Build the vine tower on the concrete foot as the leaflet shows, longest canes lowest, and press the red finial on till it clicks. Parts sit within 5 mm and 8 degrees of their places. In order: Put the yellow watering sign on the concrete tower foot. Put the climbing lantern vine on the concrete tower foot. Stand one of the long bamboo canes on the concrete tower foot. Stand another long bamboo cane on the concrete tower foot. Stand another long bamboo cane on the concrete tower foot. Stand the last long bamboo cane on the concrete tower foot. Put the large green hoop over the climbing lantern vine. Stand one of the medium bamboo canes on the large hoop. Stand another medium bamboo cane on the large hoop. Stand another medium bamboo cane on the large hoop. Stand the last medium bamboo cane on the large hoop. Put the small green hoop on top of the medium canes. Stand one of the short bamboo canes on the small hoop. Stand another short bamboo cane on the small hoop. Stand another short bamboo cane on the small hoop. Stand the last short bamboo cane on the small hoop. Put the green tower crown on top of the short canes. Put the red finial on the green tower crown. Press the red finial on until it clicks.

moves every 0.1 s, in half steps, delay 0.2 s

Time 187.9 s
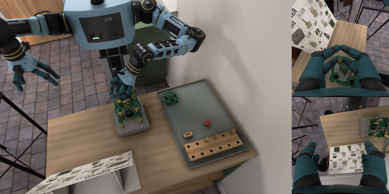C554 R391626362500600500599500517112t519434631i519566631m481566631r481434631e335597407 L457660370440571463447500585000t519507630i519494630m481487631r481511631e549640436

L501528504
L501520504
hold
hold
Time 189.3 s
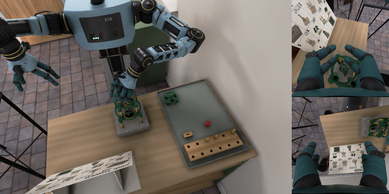C554 R391626362500600500599500517112t519434631i519566631m481566631r481434631e335597407 L458665370441572463447500585021t519518631i519482631m481481631r481519631e549642436

L540458493500496500500
L574484483500490500500
L604510477498486501500
L621532472498482501500
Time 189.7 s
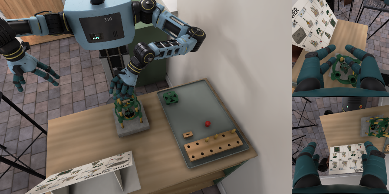C554 R391626362500600500599500517112t519434631i519566631m481566631r481434631e335597407 L460659369441572463447500585022t519519631i519481631m481480631r481519631e550640436

L627544471500478500500
L625550471500476500500e527490559
L624552469500472500500
L625552471500470500500
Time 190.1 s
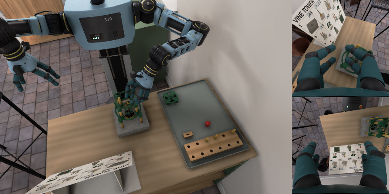C554 R391626362500600500599500517112t519434631i519566631m481566631r481434631e335597407 L479662364445571457439500579022t519519631i519481631m481480631r481519631e556639447

L623552472499470498500
L623552472499468498500
L623552472499466498500
L623552472500462500500
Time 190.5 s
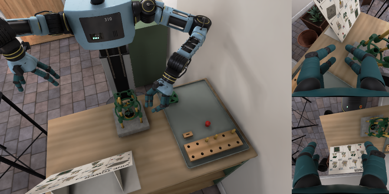C554 R391626362500600500599500517112t519434631i519566631m481566631r481434631e335597407 L501671358452571448426500568022t519519631i519481631m481480631r481519631e559637456

L623552472500460500500
L621552472500458500500
L620550470498456499500
L619552471498454499500
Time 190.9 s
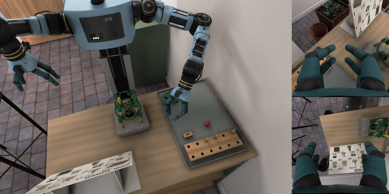C554 R391626362500600500599500517112t519434631i519566631m481566631r481434631e335597407 L523681352464571440414499551022t519519631i519481631m481480631r481519631e560638460

L617554471499452498500
L611558473499452498500e492516477
L604562473499450498500
L593570476498450499500
